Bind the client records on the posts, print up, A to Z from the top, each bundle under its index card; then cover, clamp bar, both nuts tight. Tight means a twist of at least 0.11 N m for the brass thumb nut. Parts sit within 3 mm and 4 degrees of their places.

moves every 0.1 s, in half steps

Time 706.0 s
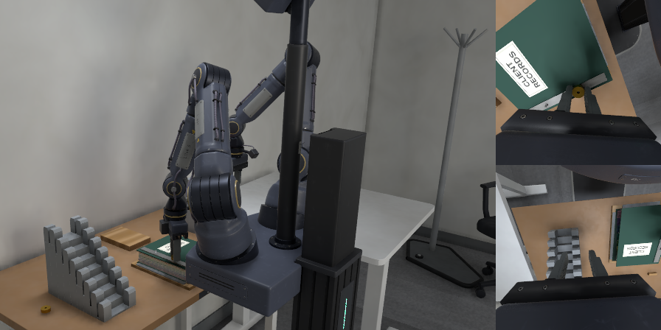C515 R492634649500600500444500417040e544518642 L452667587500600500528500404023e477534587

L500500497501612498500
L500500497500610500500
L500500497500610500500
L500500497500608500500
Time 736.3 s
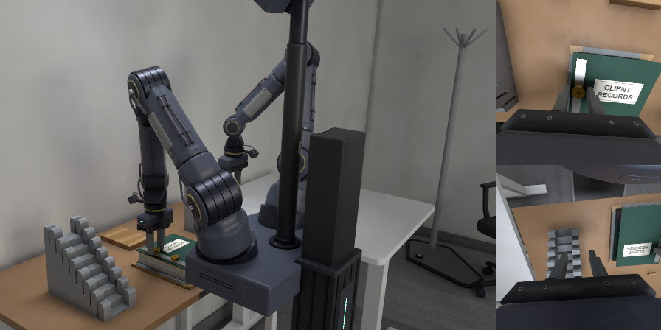C515 R492634649500600500444500417040e544518642 L435668598500600500553500585032e438536568

L501500498500456500500
L501498498500416500500
L501498498500398500500
L501500498500394500500
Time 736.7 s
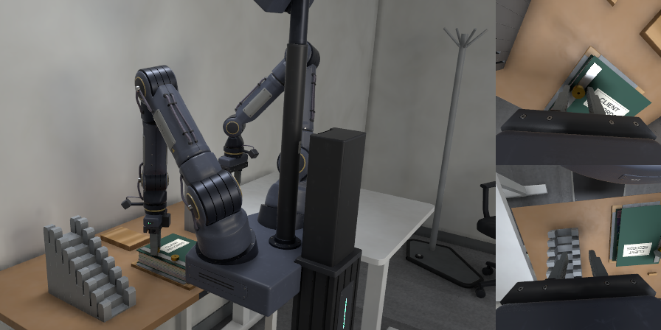C515 R492634649500600500444500417040e544518642 L435668598500600500494500600032e442536571

L501500498502396501500e534496524
L501498498502396501500
L502498497500396500500
L502498497500394500500
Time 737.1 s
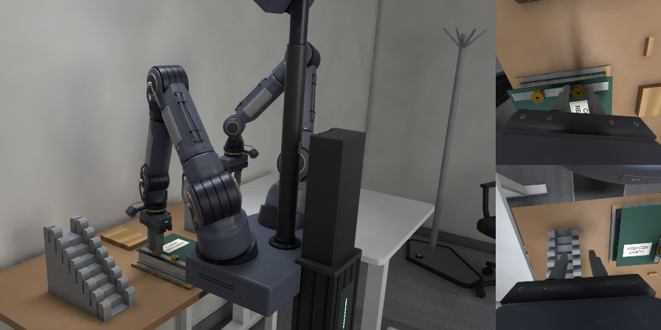C515 R492634649500600500444500417040e544518642 L435668597500600500424500565032e449535576

L501500498500394500500
L501500498500394500500e531502525
L501500498500396500500
L501498498501396498500
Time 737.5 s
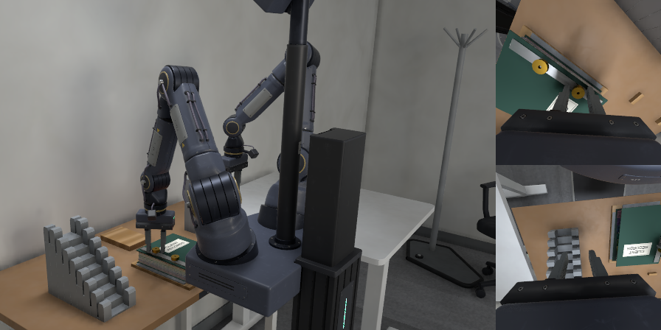C515 R492634649500600500444500417040e544518642 L435668598500600500400500492032e456535581

L501498498501394498500
L501498498500396500500e539506528
L503500500500394500500
L503500500500394500500
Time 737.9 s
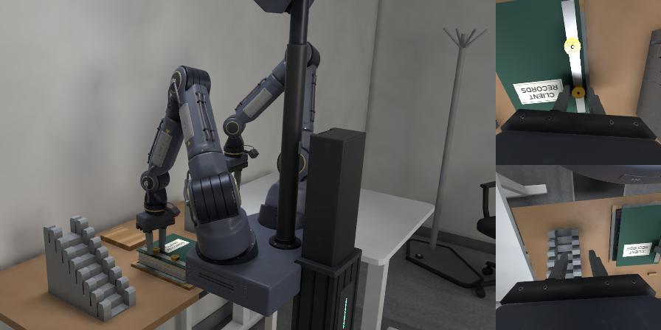C515 R492634649500600500444500417040e544518642 L436668598500600500436500423032e463536586

L501500498500394500500
L501498498502394501500
L501498498502394501500e545518530
L501498498500394500500
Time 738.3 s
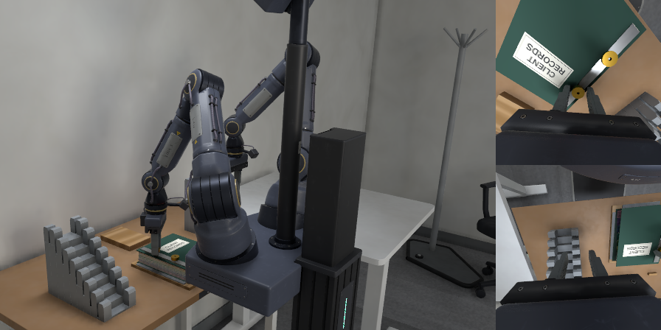C515 R492634649500600500444500417040e544518642 L436667598499600500511500401032e472539592

L500500500500396500500
L501500498501396498500
L501500498501396498500
L500500497500396500468e539530525
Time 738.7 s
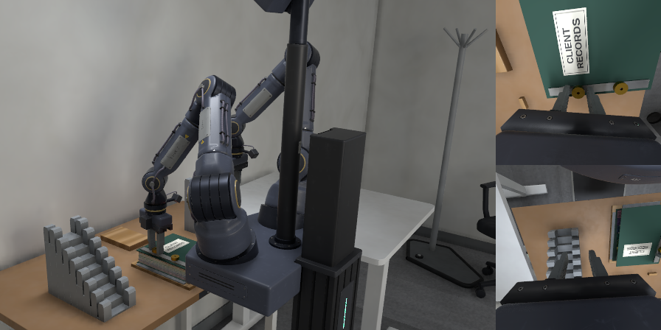C515 R492634649500600500444500417040e544518642 L436668598500600500578500437032e480544597

L500498500500418500500
L501498498502446501500
L501500498502474501500
L500500497500492500500
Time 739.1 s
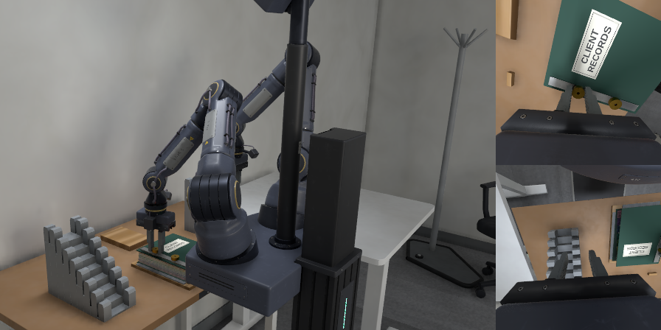C515 R492634649500600500444500417040e544518642 L436668598500600501594500467024e484548600

hold
hold
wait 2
L501500498500546500500
L502500497500592500500e474480484
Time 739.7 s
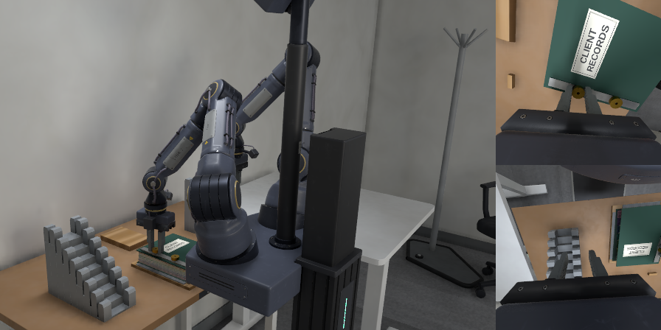C515 R492634650500600500444500417040e544518642 L436668598500600500589500455024e483547599

L501500496500610500500
L501500496500610500500
L501500496500610500500
L500500497500608500500
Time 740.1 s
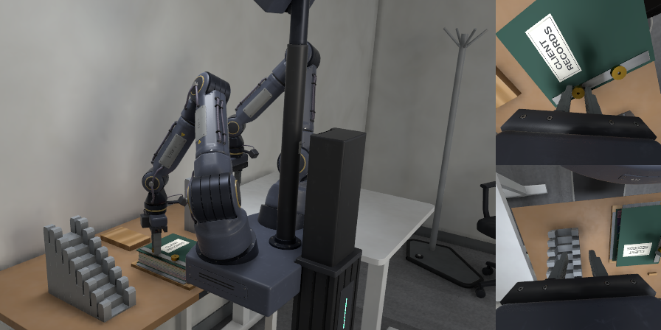C515 R492634649500600500444500417040e544518642 L436668598500600500528500404024e475541594

L500500497500608500500e463482476
L500500497500610500500
L500500497500610500500
L500500497500610500500
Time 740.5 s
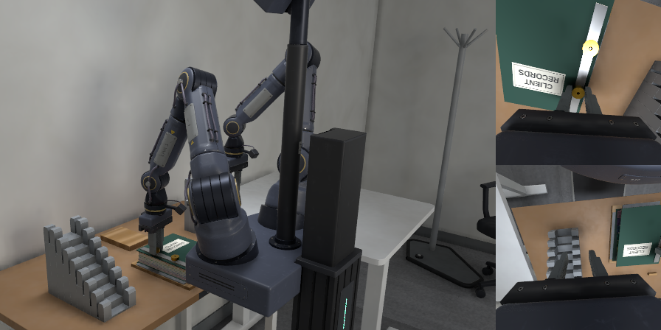C515 R492634649500600500444500417040e544518642 L436668598500600500448500414024e466537588

L500500497500608500500
L500500497500612500500
L500500497500608500500
L501500498500608500500
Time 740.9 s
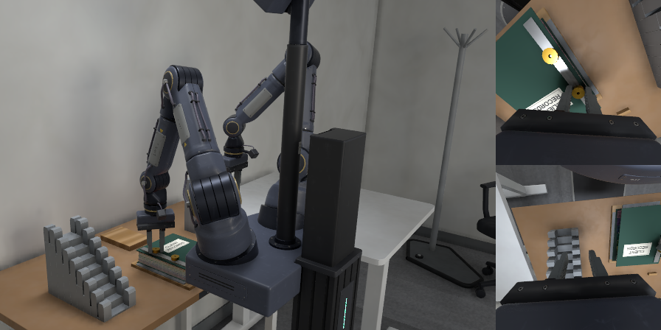C515 R492634649500600500444500417040e544518642 L436668597500600500402500480024e457535582

L501498498500608500500e476498483
L501498498500610500500
L501498498502608501500
L501498498502608501500
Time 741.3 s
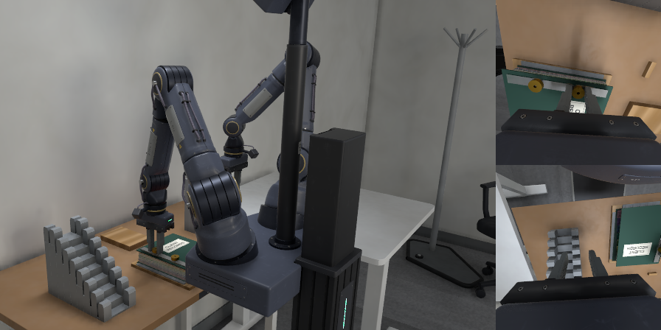C515 R492634649500600500444500417040e544518642 L435668597500600500413500549024e451535577

L501498498500612500500
L501498498500610500500
L501498498500606500500
L501498498500608500500e474504481
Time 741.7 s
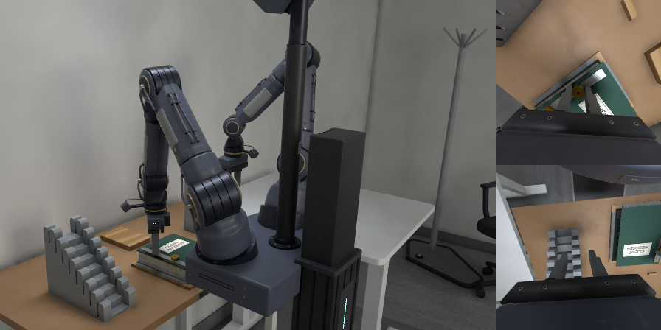C515 R492634649500600500444500417040e544518642 L435668598500600500486500599024e444535572

L501498498500610500500
L501498498500604500514
L501498498500562500508
L501498498500522500500
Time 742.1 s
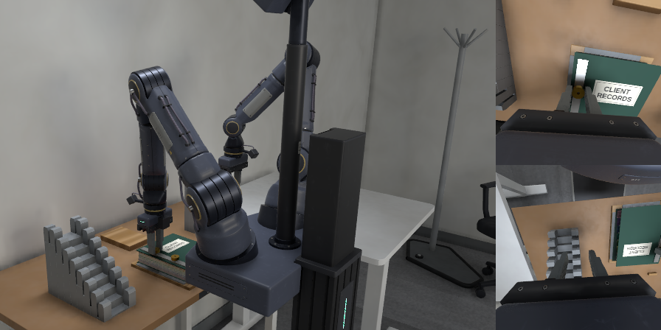C515 R492634649500600500444500417040e544518642 L435668598500600500550500586024e439536568

hold
L501500498500492500500
L501500498500454500500
L501500498500416500500
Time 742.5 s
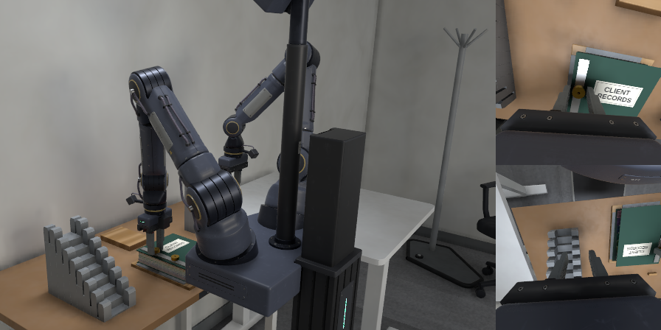C515 R492634649500600500444500417040e544518642 L435668598500600500541500591032e440536569

L501498498502398501500
L501498498502394501500
L502498497500392500500
L502500497500396500500e533498526
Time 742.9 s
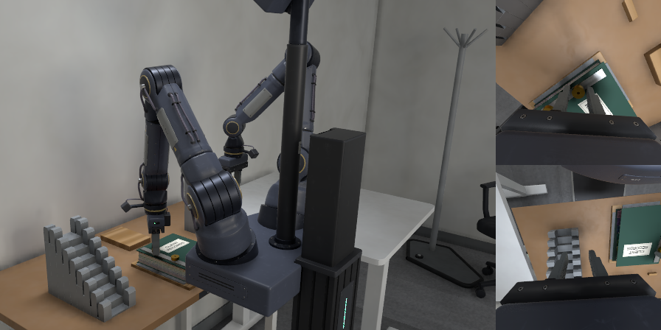C515 R492634649500600500444500417040e544518642 L435667598500600500465500594032e446535573

L501500498500394500500
L501498498500396500500
L501498498500394500500
L502500497500394500500
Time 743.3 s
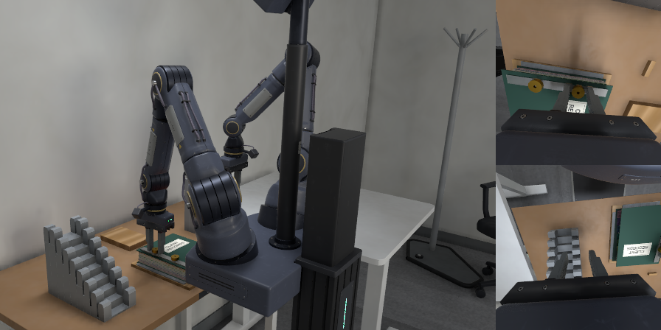C515 R492634649500600500444500417040e544518642 L435667598500600500413499549032e453535578

L501500498500394500500e531504525
L501498498500394500500
L503498500500394500500
L503500500503396500500e534508524
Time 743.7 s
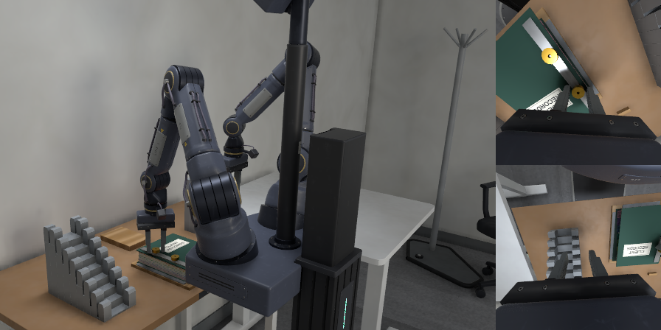C515 R492634649500600500444500417040e544518642 L435667598500600500404500471032e460536583

L501500498502398501500
L501498498500396500500
L501498498500394500500
L501500498501396498500
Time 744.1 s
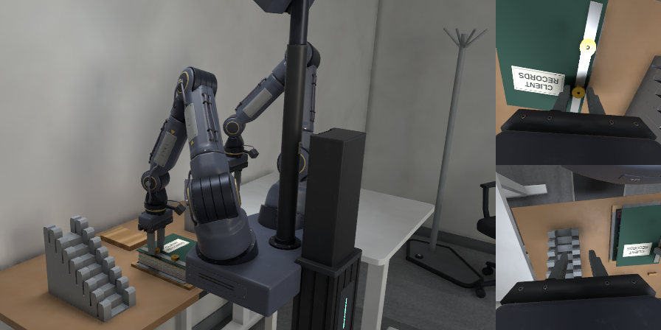C515 R492634649500600500444500417040e544518642 L436667598499600500461500408032e468538589

L501500498501394498500
L500500500500394500500
L500498500500396500500e547524531
L501498498502394501500
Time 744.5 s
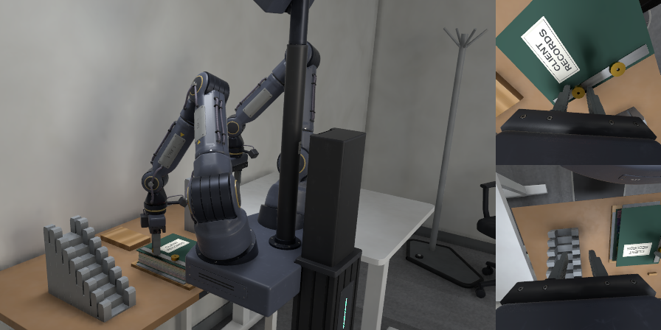C515 R492634649500600500444500417040e544518642 L436668598500600500530500404032e477542595

L501500498502394501500
L501500498500398500468
L501500498500420500500
L501498498500448500500e521516512
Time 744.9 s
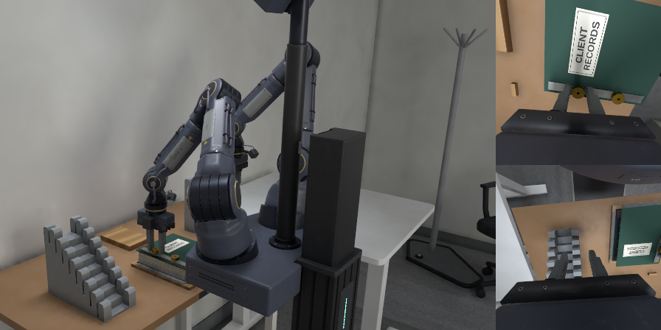C515 R492634649500600500444500417040e544518642 L436668598500600500590500456031e484547599

L500498497500472500500
hold
hold
hold
hold
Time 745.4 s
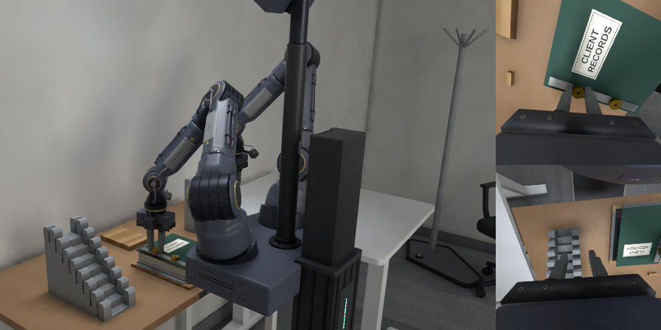C515 R492634649500600500444500417040e544518642 L436668598500600500595500467024e485548600

L500498497500546500500
L501498498500592500500
L501498496500610500500e463474479
L500498497500612500500
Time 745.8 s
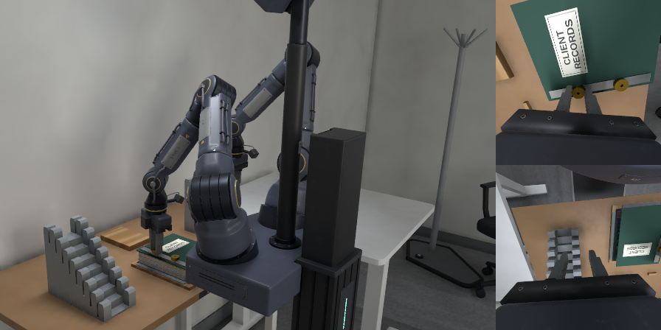C515 R492634649500600500444500417040e544518642 L436668598500600500564501423024e480544597

L500498497500608500500
L500498497500608500500
L500498497500608500500e461482475
L500498497500608500500
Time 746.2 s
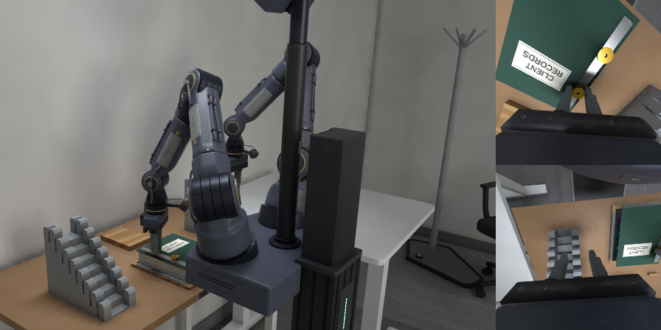C515 R492634649500600500444500417040e544518642 L436668598500600500478500403024e471539591

L500498497500612500500
L500498497500608500500
L500498497499608502500
L498498499499610502500
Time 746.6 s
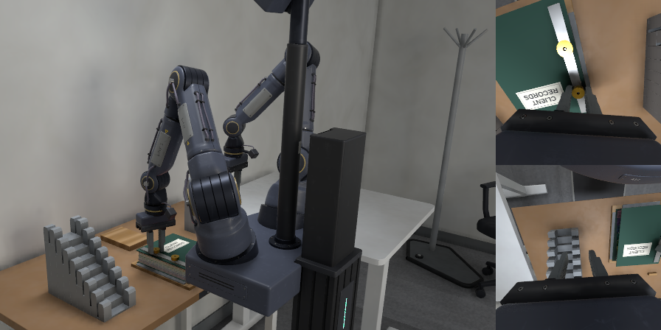C515 R492634649500600500444500417040e544518642 L436668597500600500414500450024e462536585

L500498500500610500500
L500498500500610500500
L500498500500612500500e473498479
L500498500500608500500
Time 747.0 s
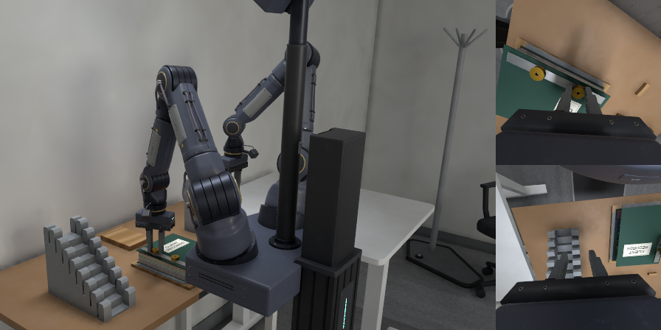C515 R492634649500600500444500417040e544518642 L435668597500600500404500529024e455535580

L500498500500610500500
L500498500500610500500
L501498498500608500500
L501498498500608500500
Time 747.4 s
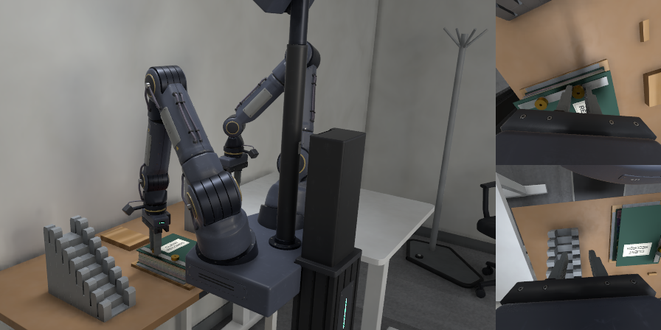C515 R492634649500600500444500417040e544518642 L435668598500600500456500590024e448535575

L503498500500608500500e472502480
L503498500500608500500
L503498500500596500500
L501498498500582500500
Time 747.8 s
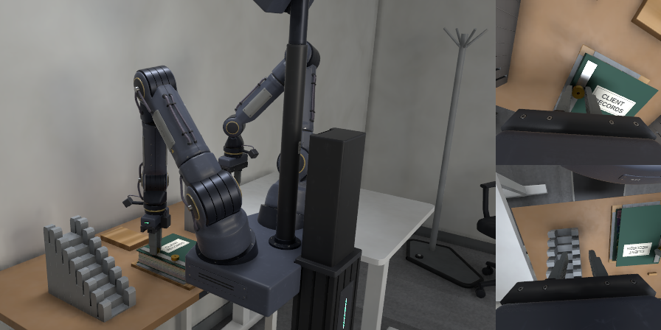C515 R492634649500600500444500417040e544518642 L435668598499600500531500595024e442536571

L501498498500570500500
L501498498500556500500e485504490
L501498498500538500500
L502498497500522500500
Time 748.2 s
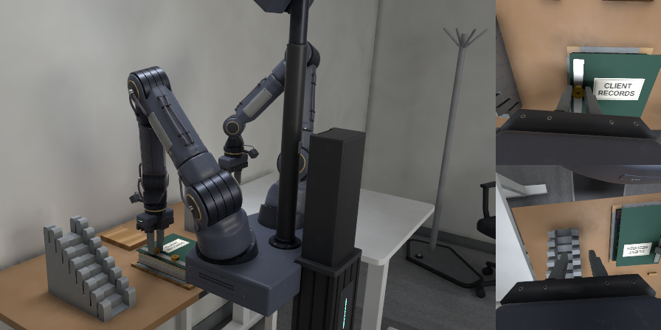C515 R492634649500600500444500417040e544518642 L435668598500600500563500578023e438537568

L501498498500512500500
L501498498500512500500
L501498498500514500500
L501498498500514500500
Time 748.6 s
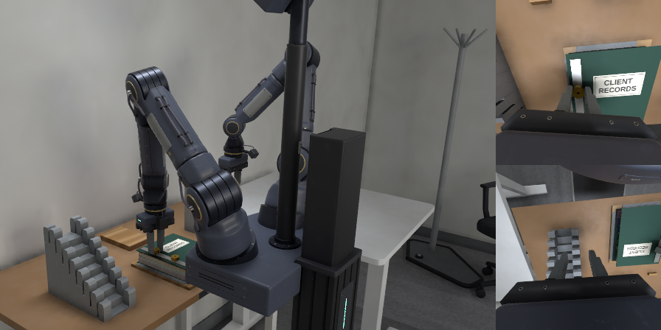C515 R492634649500600500444500417040e544518642 L435668598500600500570500571023e437537567

L501498498500520500500
L501498498500530500500
L501498498500536500500
L501498498500488500500
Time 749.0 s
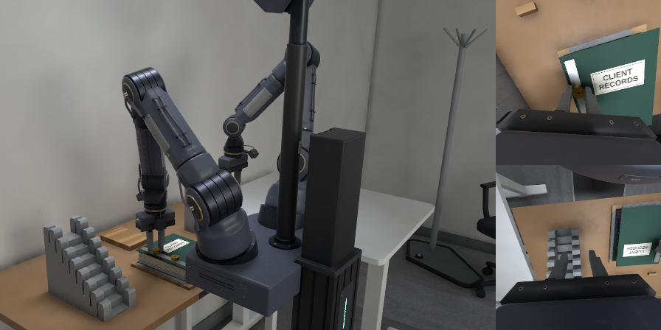C515 R492634649500600500444500417040e544518642 L435668598500600500581500559023e436537566

hold
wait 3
L501500498500500500515
L501500498500500500510
hold
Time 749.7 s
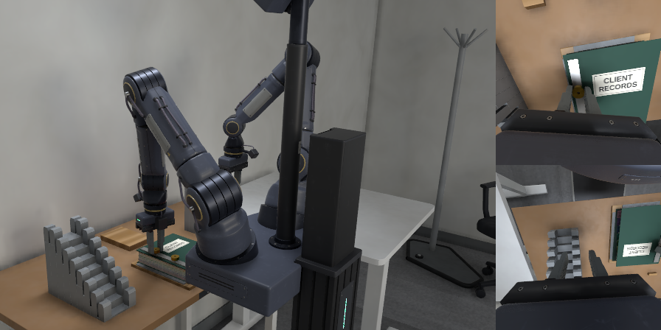C515 R492634649500600500444500417040e544518642 L435668598500600500574500567023e436537566

hold
hold
hold
L501492498
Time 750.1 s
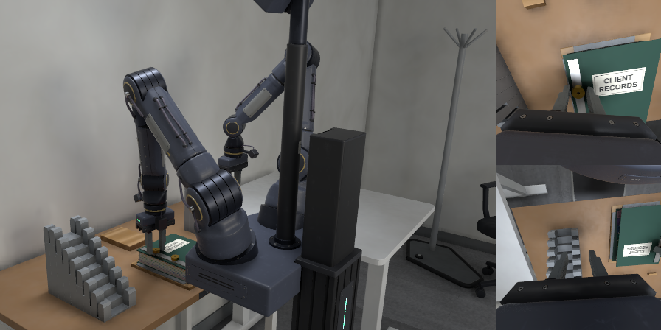C515 R492634649500600500444500417040e544518642 L435668598500600500574500567032e436537566

L501478498
L500460493500496500500
L501446481500486500500
L501440464500474500528
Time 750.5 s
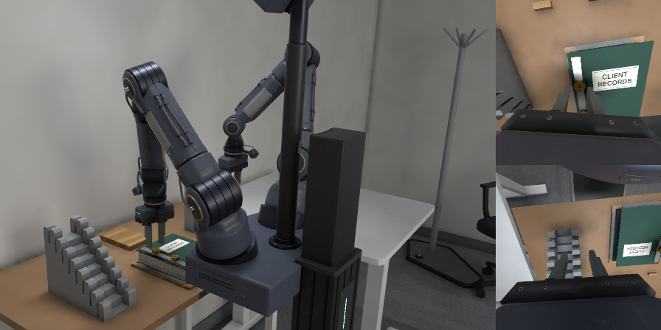C515 R492634649500600500444500417040e544518642 L435660596500600500571500570032e438532559

L498440444500458500500
L496444430500448500500
L496446426500444500500
L498448427500446500500
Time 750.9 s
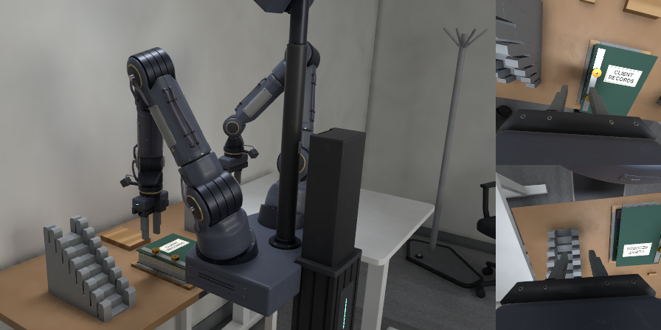C515 R492634649500600500444500417040e544518642 L434648583500600501542500591048e446523542

L498446427500444500500
L499452436500452500500
L499464450498464499500
L500478468498476499500
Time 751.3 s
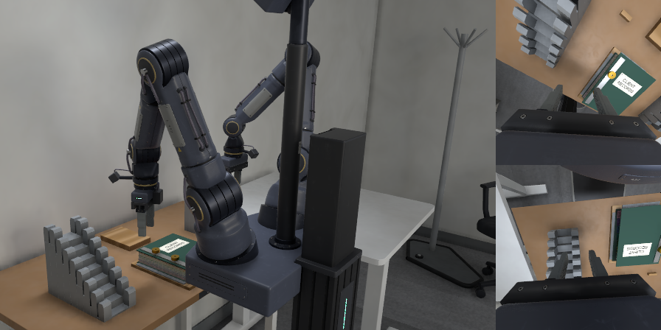C515 R492634649500600500444500417040e544518642 L434638569500600501508499600060e456518525

L499492487
hold
hold
L503498500
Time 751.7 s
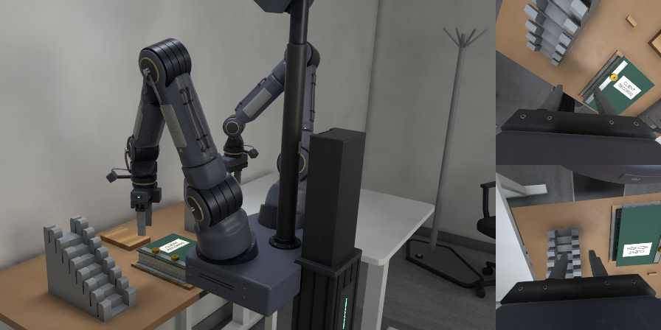C515 R492634649500600500444500417040e544518642 L434637568500600500504500600060e457518523

hold
hold
hold
hold
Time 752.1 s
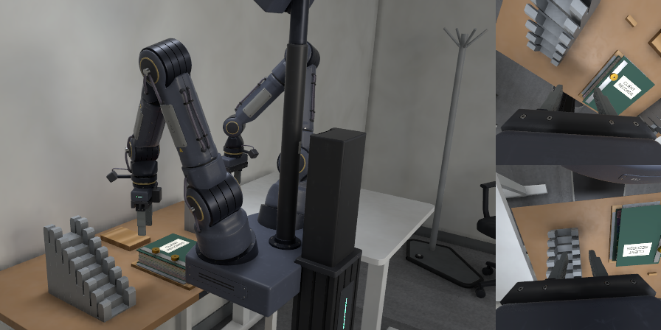C515 R492634649500600500444500417040e544518642 L434637568500600500504500600060e457518523

hold
hold
hold
hold
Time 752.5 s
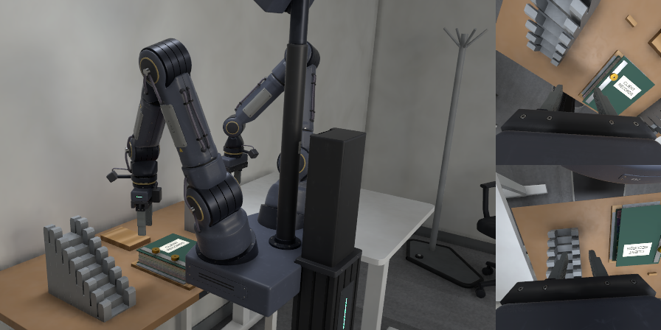C515 R492634649500600500444500417040e544518642 L434637568500600500504500600060e457518523

done
